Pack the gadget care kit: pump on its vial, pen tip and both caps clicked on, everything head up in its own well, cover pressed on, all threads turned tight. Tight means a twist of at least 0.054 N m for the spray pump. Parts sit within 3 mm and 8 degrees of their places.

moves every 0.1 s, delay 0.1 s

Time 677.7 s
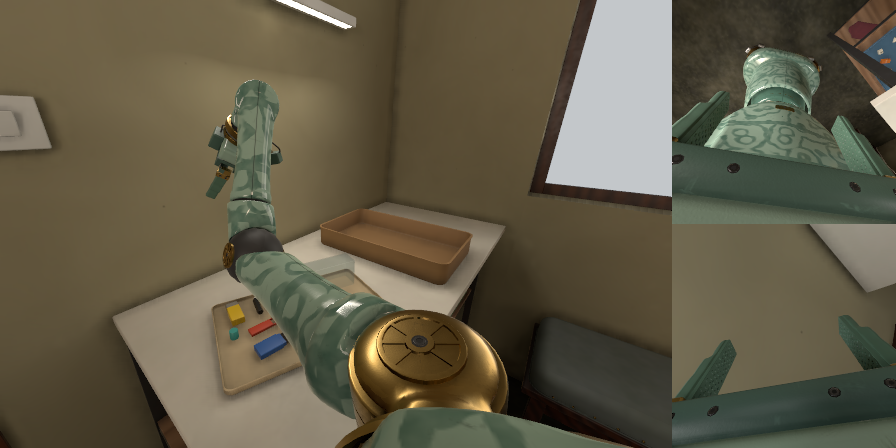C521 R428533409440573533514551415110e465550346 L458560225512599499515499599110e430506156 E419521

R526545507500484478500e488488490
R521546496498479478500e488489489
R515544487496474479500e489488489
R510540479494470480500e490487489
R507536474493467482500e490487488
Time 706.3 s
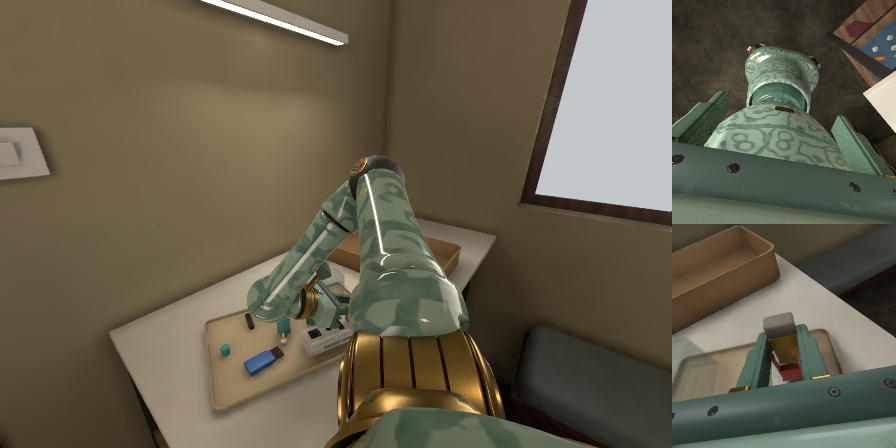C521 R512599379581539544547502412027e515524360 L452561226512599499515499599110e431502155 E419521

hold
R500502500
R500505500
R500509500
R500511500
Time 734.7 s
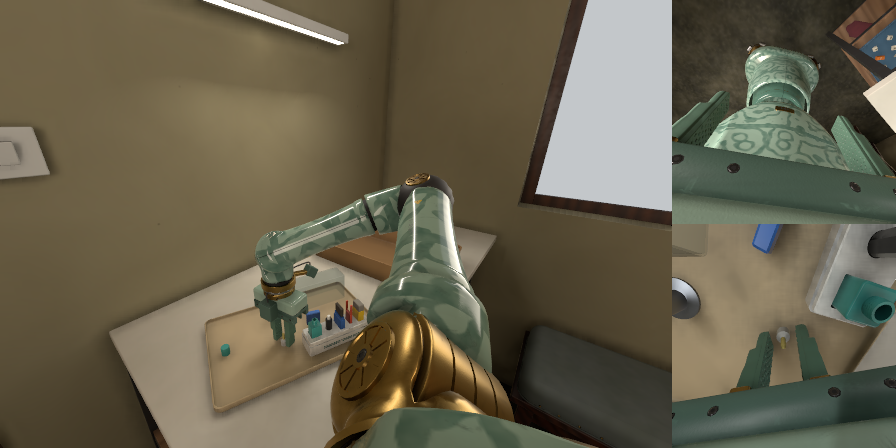C521 R469614367500600500585500447026e535531359 L452561226512599499515499599110e431502155 E419521

hold
hold
R500499500500500501482
hold
hold
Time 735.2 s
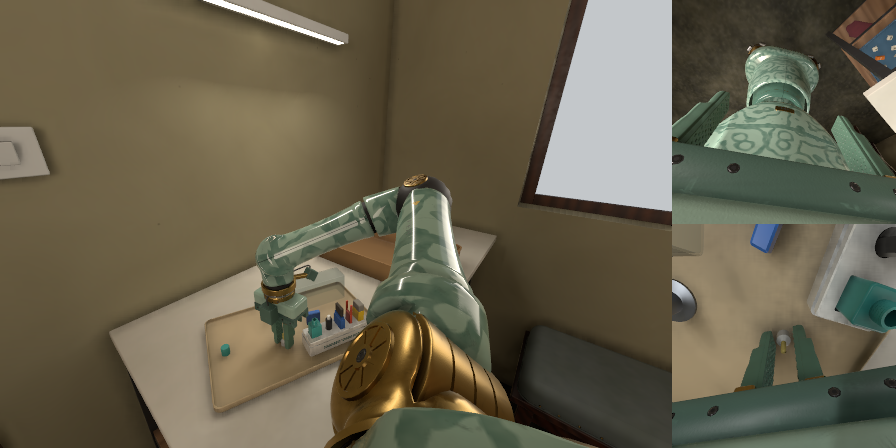C521 R469616367500600500585500447012e535532359 L452561226512599499515499599110e431502155 E419521

hold
hold
hold
R501493499
R502483499
R506470500e511490494
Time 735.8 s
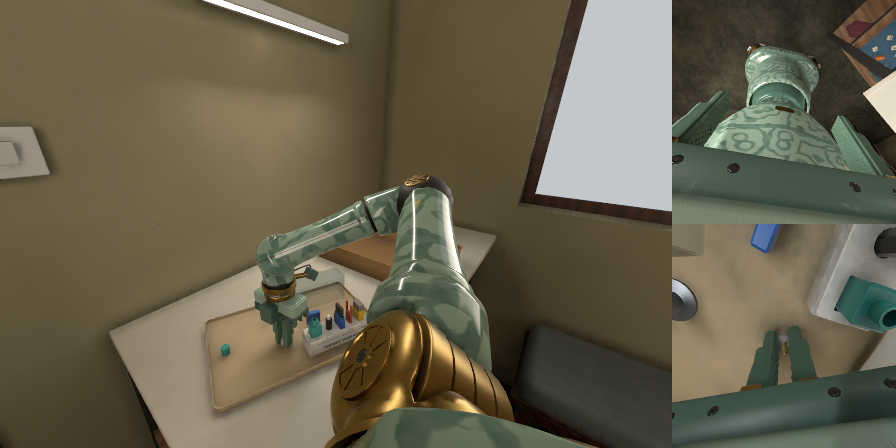C521 R469615367500600500585500447013e535531358 L452561226512599499515499599110e431502155 E419521

R512459501e518484489
R526457501500500499500e527476481
R539463501e534474474
R544478502
R542494502
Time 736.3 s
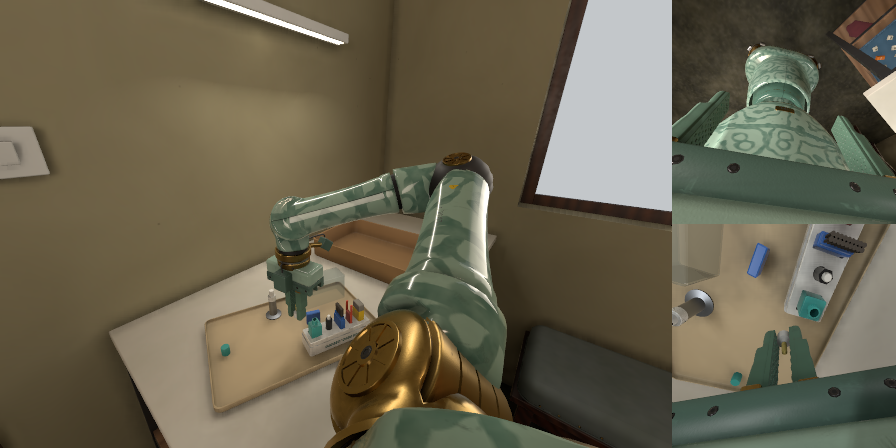C521 R480595367500600501585501447013e548521350 L452561226512599499515499599110e431502155 E419521

R529505501
R515508501
R506505500
R503501500
hold
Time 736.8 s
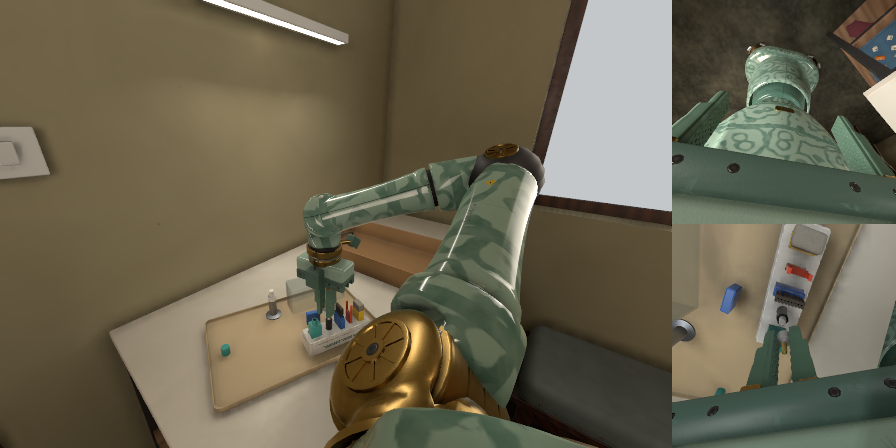C521 R493596368500600500585500447013e557518343 L452561226512599499515499599110e431502155 E419521

hold
R501501501
R502503503
R503504505500500501500
R503506505
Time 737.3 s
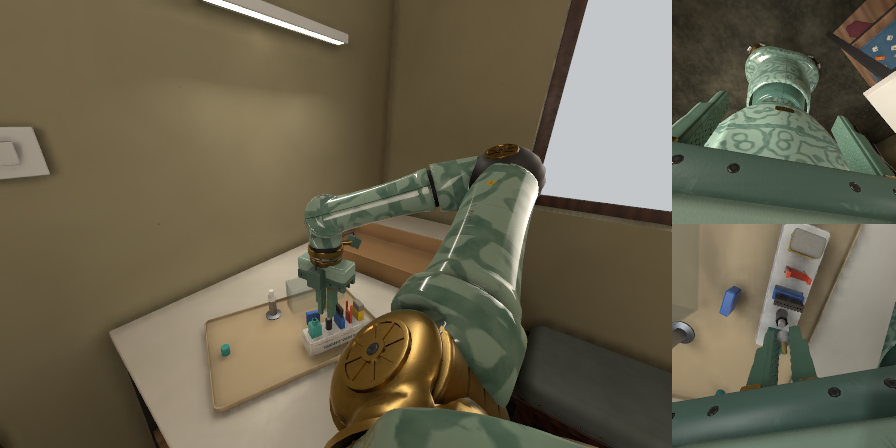C521 R493597369500600500585500447013e557519343 L452561226512599499515499599110e431502155 E419521

R502507503
R501507502501500500500
R500505501
R501504500
hold
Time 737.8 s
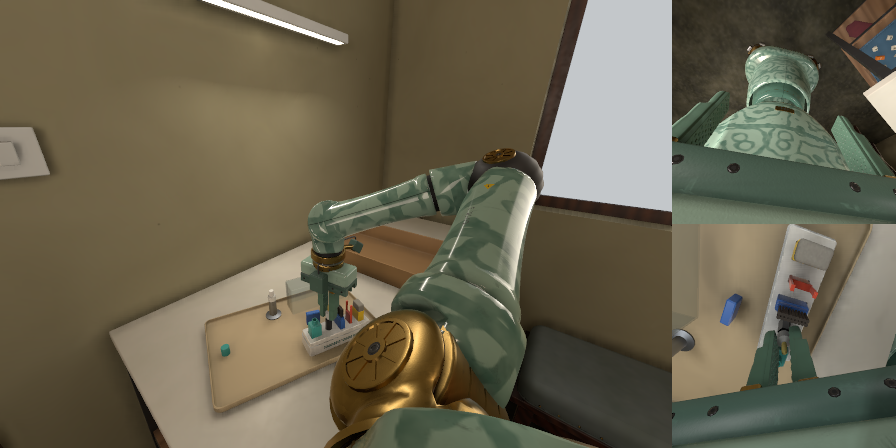C521 R494600370499600501585501447013e557520344 L452561226512599499515499599110e431502155 E419521

hold
hold
R500502499
hold
R500504500
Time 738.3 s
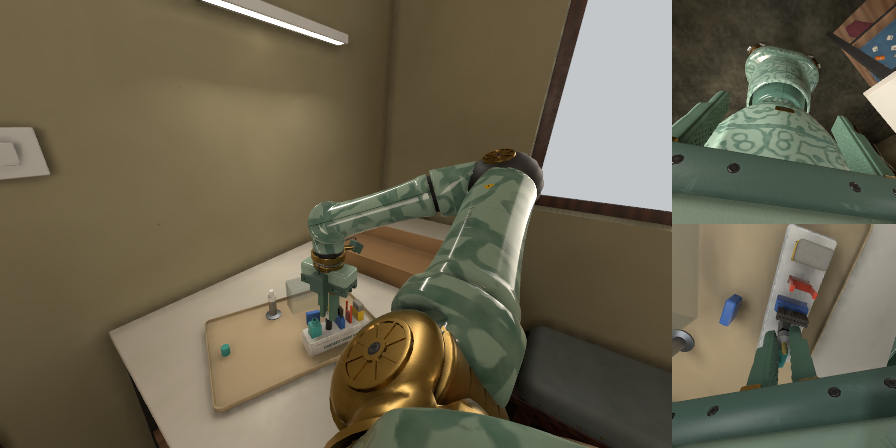C521 R494600370499600501585501447013e557520344 L452561226512599499515499599110e431502155 E419521

R500506500
R500507499
R500507499
R500505500
R501504500
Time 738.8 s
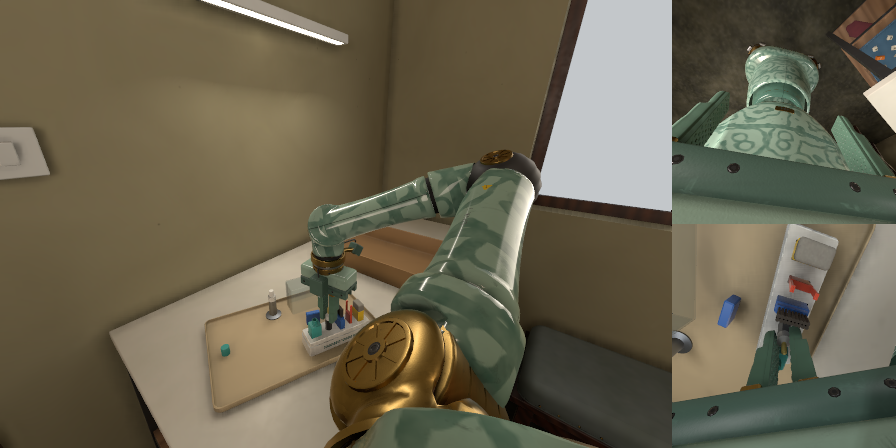C521 R494601370499600501585501447013e557521344 L452561226512599499515499599110e431502155 E419521

R500502500
R500499500
R500497500e502502500
R500495500
hold
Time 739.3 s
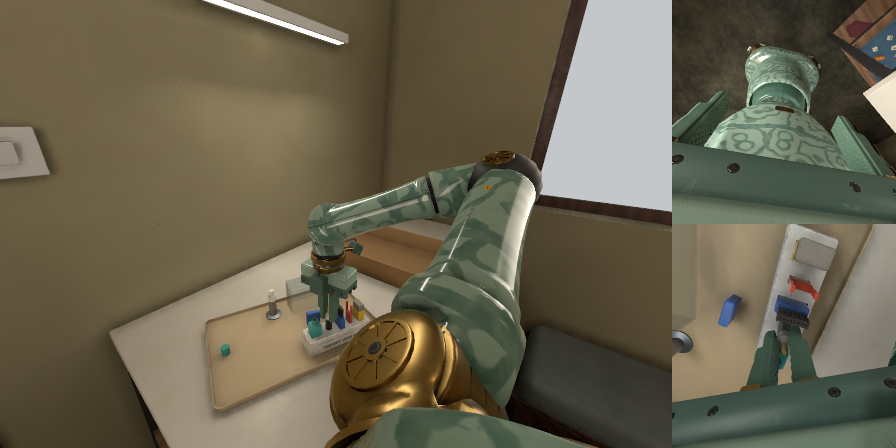C521 R494601370499600501585501447013e557521344 L452561226512599499515499599110e431502155 E419521

R501498500
hold
hold
R500501499
R500502499
R500502500
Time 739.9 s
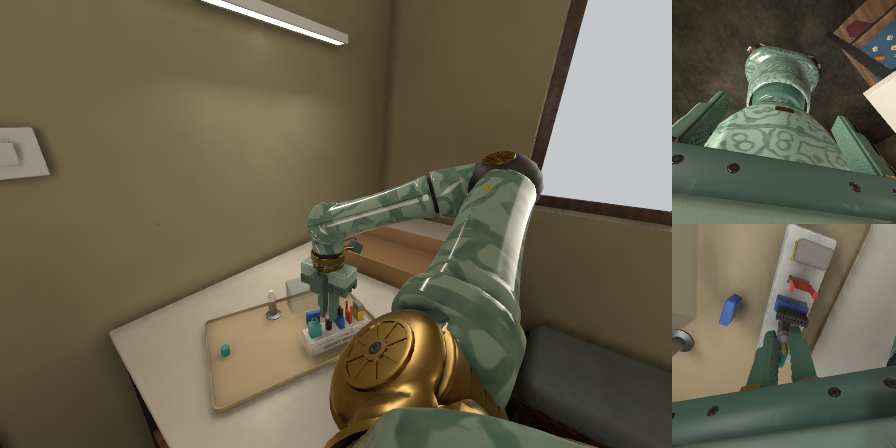C521 R494600370499600501585501447013e557521344 L452561226512599499515499599110e431502155 E419521

R500502500
hold
R501500500500500500510
R501499500500500500507
hold
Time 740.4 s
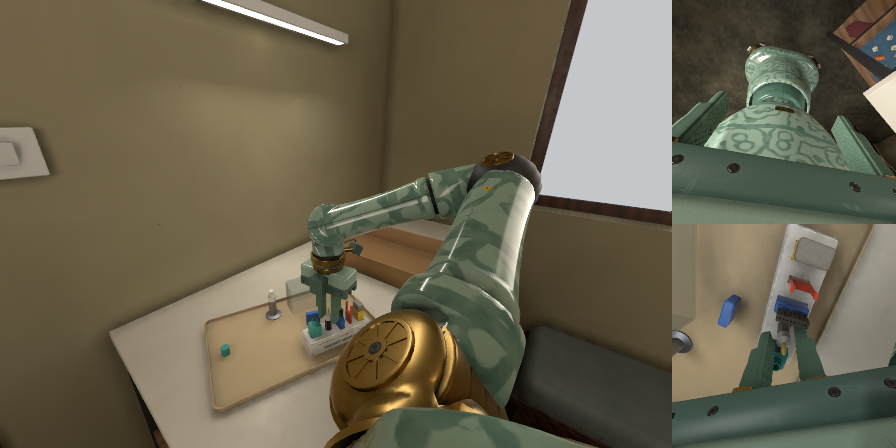C521 R494601370499600501585501447023e557521344 L452561226512599499515499599110e431502155 E419521

hold
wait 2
R500494500
R500486500
R498477501500498500500
R495470503500494500500
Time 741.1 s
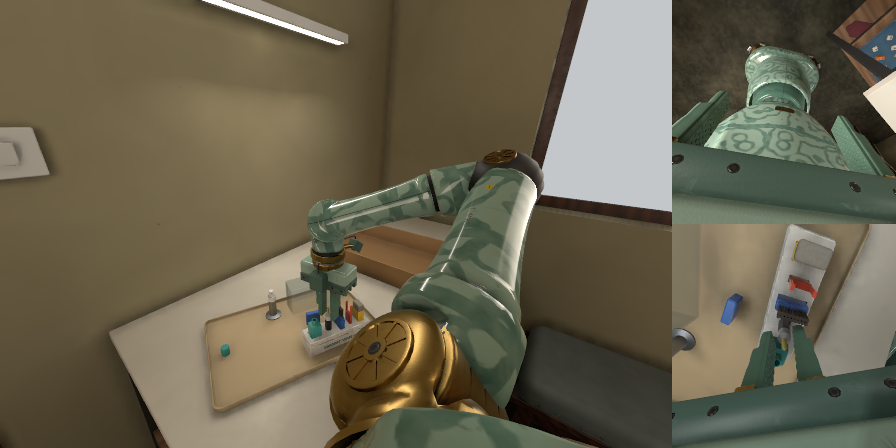C521 R494598370499600501585501447020e558520343 L452561226512599499515499599110e431502155 E419521

R488472507500487500500
R481479511500480500504
R474491515499473500500e481517521
R469502518499468500505e475525526
R466508519500466500500e471528526
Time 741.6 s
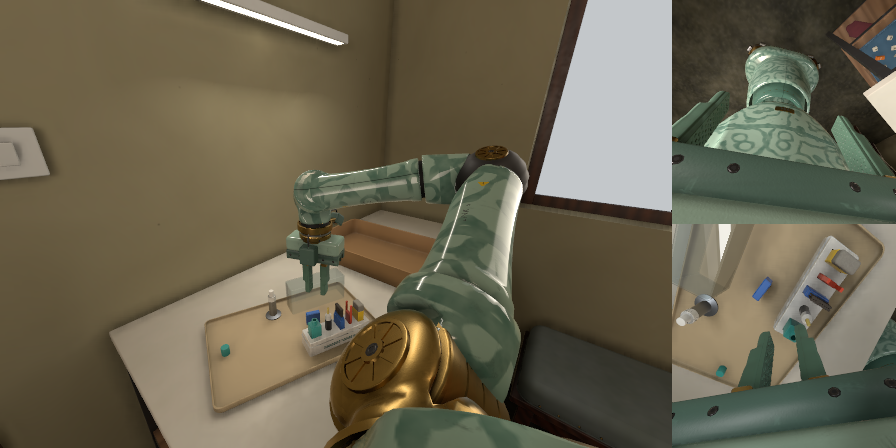C521 R486586375499600500597501474024e552521347 L452561226512599499515499599110e431502155 E419521

R466510519501466500500
R467511519501465500500
R468512519501466500504
R468512518501468500500
R471511516501470500500
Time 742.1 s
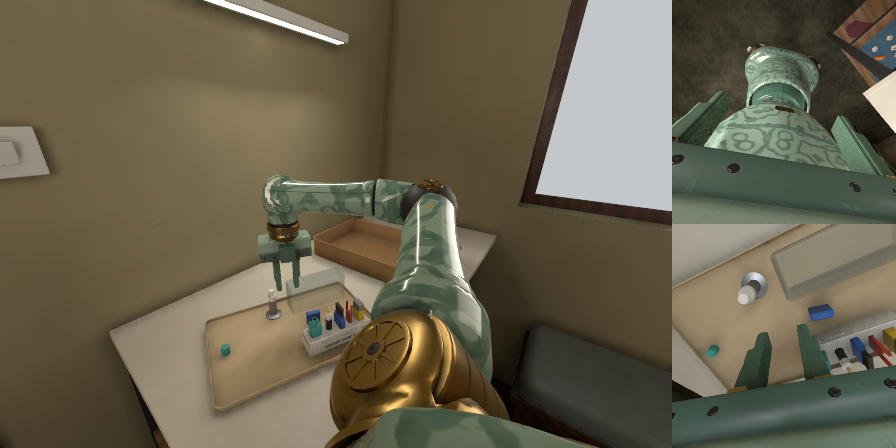C521 R468591385500600499593500538029e535535359 L452561226511599499515499599110e431502155 E419521

R478507512501477501500
R487504508501486501500
R494501504501493501500
R498500501501498500500
hold
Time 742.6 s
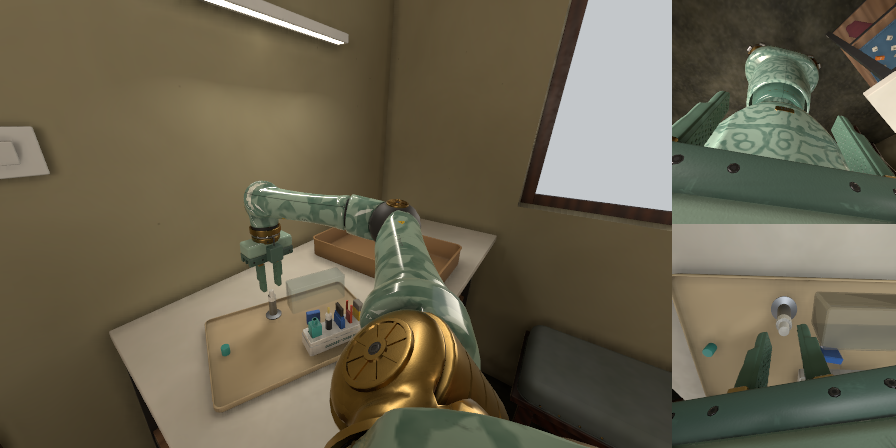C521 R458595391500600500573501568029e525544363 L452561226512599499515499599110e431502155 E419521

hold
R501505500
R501510500
R501514500
R501517500
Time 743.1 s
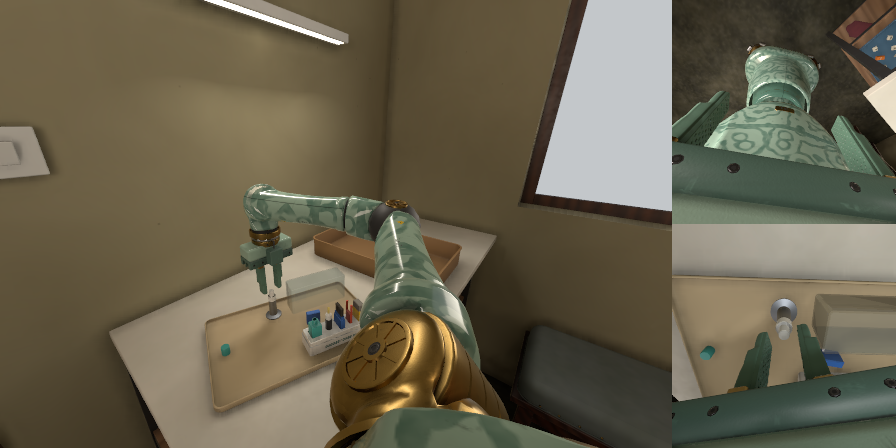C521 R458597391500600500573500568029e525544363 L452561226512599499515499599110e431502155 E419521

R501514500
R501509499
R501504499
hold
hold
